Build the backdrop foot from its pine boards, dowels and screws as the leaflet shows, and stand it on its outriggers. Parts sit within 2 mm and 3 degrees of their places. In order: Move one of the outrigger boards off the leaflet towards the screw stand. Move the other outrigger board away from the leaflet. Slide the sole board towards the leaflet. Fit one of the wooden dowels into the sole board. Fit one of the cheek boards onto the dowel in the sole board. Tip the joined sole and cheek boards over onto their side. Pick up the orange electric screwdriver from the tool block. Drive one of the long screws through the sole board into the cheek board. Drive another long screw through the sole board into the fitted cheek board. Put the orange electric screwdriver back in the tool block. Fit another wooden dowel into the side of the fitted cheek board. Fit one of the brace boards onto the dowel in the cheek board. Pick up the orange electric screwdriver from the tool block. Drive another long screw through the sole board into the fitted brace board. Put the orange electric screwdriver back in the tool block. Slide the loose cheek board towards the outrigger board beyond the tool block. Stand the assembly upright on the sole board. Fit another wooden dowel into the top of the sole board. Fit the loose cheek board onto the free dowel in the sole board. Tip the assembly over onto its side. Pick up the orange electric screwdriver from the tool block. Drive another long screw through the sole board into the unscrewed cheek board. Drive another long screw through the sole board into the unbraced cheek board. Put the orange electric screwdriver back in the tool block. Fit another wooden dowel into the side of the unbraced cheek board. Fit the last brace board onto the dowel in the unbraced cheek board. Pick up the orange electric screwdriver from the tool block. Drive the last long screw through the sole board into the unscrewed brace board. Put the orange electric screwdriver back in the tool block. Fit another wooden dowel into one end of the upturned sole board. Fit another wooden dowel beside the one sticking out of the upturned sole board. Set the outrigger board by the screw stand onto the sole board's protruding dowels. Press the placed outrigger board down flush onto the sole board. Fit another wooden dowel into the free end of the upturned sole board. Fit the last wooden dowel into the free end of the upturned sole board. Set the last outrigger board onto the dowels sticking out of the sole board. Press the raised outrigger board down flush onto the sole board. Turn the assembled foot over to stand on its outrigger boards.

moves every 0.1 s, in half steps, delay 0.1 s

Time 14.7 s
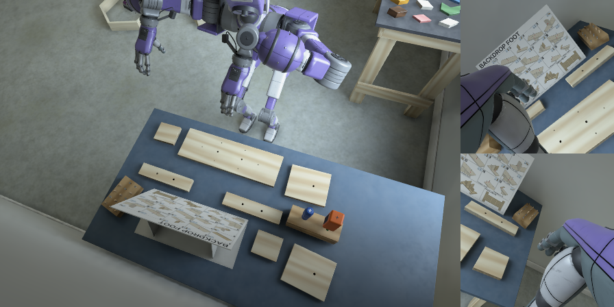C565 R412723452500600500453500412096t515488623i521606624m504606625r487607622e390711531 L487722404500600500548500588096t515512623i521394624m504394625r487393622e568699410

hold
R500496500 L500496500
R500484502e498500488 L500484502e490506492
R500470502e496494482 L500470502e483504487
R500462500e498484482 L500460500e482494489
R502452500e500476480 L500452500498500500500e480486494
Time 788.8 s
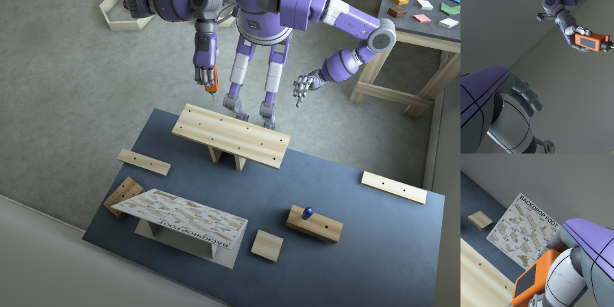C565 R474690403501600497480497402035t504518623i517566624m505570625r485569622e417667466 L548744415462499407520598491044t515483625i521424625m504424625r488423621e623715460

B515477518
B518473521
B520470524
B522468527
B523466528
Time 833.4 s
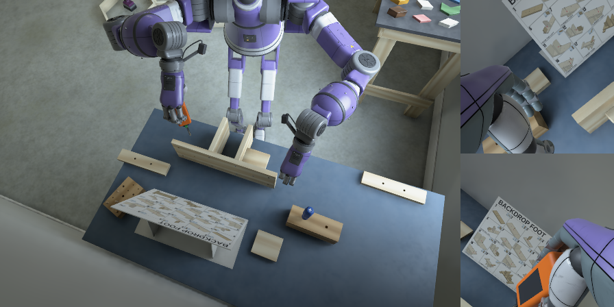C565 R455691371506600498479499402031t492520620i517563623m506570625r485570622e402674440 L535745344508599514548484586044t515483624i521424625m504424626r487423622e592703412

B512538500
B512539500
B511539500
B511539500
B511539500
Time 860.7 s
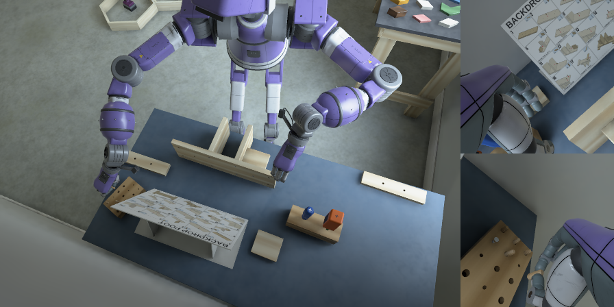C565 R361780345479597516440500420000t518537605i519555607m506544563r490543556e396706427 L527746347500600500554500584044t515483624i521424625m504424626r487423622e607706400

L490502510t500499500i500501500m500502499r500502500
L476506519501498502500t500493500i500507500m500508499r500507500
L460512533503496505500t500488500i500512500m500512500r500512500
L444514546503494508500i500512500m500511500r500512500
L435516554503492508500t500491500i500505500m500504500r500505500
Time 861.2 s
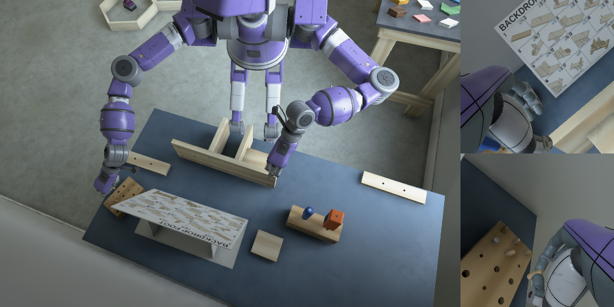C565 R361780345479597516440500420000t518537605i519555607m506544563r490543556e396706427 L518748354497600502552500586023t515473624i521434625m504435625r487434622e604709398

L432518557505492507500t500498500i500504500m500504500r500504500
L431518558505492507500t500498500i500503500
L431518558503494508500t500497499i500504499m500502500e450522474
L431518558503494508500t502481494i499511496m500505498
L432516557505492507500t500499500i500501500m500501500
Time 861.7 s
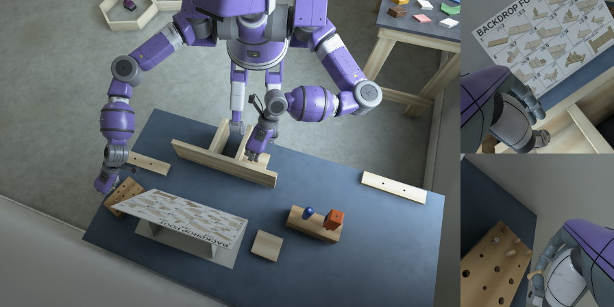C565 R361780345479597516440500420000t518537605i519555607m506544563r490543556e396706427 L499753370490599504545501589009t516464623i521442624m504439625r487438622e591716391

L431518558505492507500t501490497i500506499m500504499
L431520558503494508500t499509503i500494502m500498501
L435518554503494508500e433528488
Ri501494497m500501500r500501499 L440516551505494507500
L456512538503496505500
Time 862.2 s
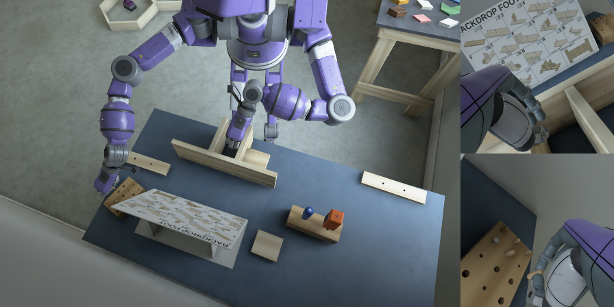C565 R361780345479597516440500420000t518537605i519555607m506545563r490543556e396706427 L480758385483598507539500592012t515467624i521439625m504439625r487438622e571725387

L471508525502498503500
L486504512501498502500
hold
L500500500
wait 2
L500508500
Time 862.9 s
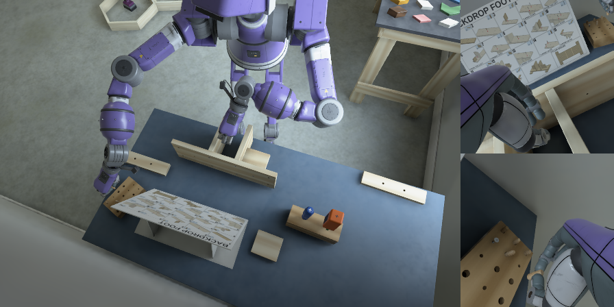C565 R361780345479597516440500420000t518537606i519555607m506545563r490544555e396706427 L476759389481598508537500593014t515468624i521439625m504439625r487438622e567727387

L500520500
L500536500
L500548500
L498558501e509522513
L498560501e506522513
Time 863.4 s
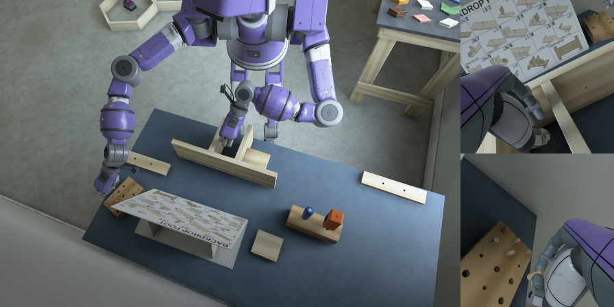C565 R361780345479597516440500420000t518537606i519555607m506545563r490544555e396706427 L476768389481598508538500593014t515468624i521439625m504439625r487438622e568732390

L497554502e505524514
L495550503e502524513
L493538505
L492526503
L492516503
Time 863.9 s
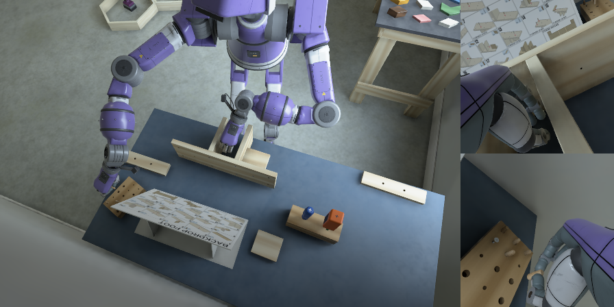C565 R361780345479597516440500420000t518537606i519555607m506545563r490544555e396706427 L475781390481598508538500593014t515468624i521439625m504439625r487438622e568738393

L497510502
L498504501
hold
hold
R509492503501494497500
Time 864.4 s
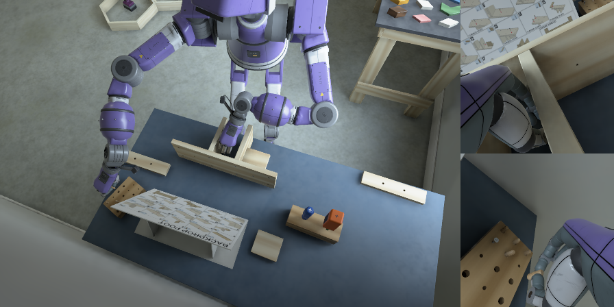C565 R361780345479597516440500420000t518537606i519555607m506545563r490544555e396706427 L474783390481598508538500593014t515468624i521439625m504439625r487438622e567738393

R523480508501490497500
R539464514499484496500
R556452517498476494500
R565442521499472491500
R568440524500472490500
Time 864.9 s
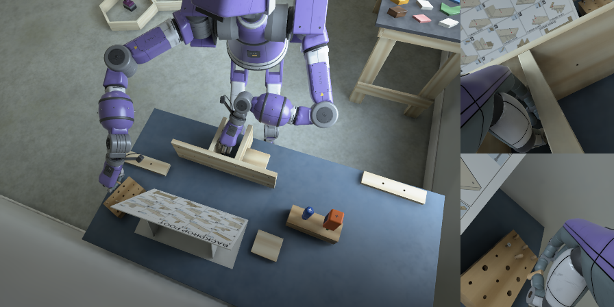C565 R371772348481597512453501412000t518537606i519555607m506545563r490544555e391701434 L474783390481598508538500593014t515468624i521439625m504439625r487438622e567738393

R569438523500472490500
R569440523499470491500e484474540
R568440524499470491500
R566440522500472490500
R569440523500472490500
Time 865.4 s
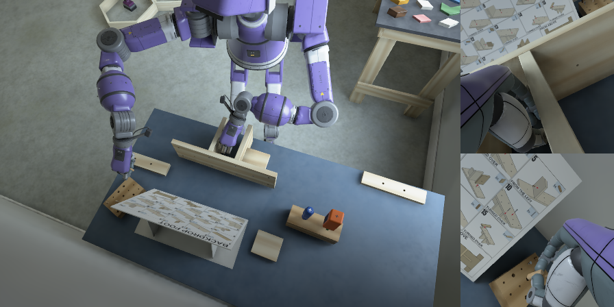C565 R390755354486599506478503402000t518537606i519555607m506545563r490544555e385695447 L474783390481598508538500593014t515468624i521439625m504439625r487438622e567738394

R569440523500470490500
R566440522500470490500
R568438521499470491500
R571440522499472491500
R568438521499472491500
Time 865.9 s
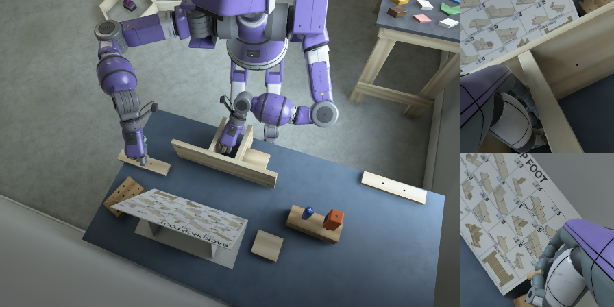C565 R409738360493600501506502400000t518537606i519555607m506545563r490544555e384692453 L474783390481598508538500593014t515468624i521439625m504439625r487438622e567738394

R565442521500472490500
R560446520502474492500
R545460515501480494500
R527476508499488496500e502488499 Le499500498
R514490503501494497500
